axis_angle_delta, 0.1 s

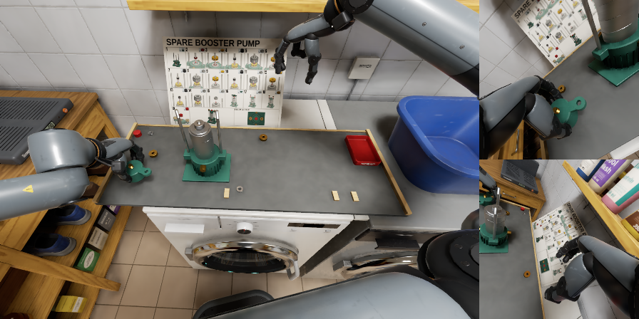R 583 -255 276, 0 -1 -100, 81 58 -1, 67, tips 16 5 124, 27 88 125, 6 89 125, -13 41 67. L 523 210 74, 0 2 -100, -96 27 0, 50, tips 17 -13 123, 26 -79 124, 6 -80 125, -13 -40 60. Base. Head -12 52. Camera 124 -15 546, 61 -13 -78, -21 -98 0

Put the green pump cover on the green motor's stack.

right position: 0.0 0.0 0.0; gripper: 6.8; thumb: 0.0 -0.1 0.0; index: 0.0 0.0 0.0; middle: 0.0 0.0 0.0; ring: 0.0 0.0 0.0
left position: 1.4 -1.4 4.1; rotation: -0.36 0.28 0.89 1.5; gripper: 3.5; thumb: 0.2 -2.2 -0.4; index: -0.1 1.1 -0.2; middle: 0.0 1.2 -0.3; ring: 0.0 -0.1 -0.2
base: 0.0 0.0 0.0
